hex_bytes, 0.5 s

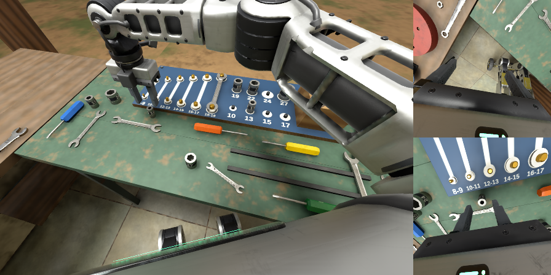R -182 319 361, 0 100 0, 97 0 -24, 45. L -457 173 125, 0 100 0, 98 0 21, 110. Base. Head -12 55. Camera 389, 0 82 57, 100 0 0

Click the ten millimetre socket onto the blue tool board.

8047FC9BB800800800967800800800800800800000800800800800800
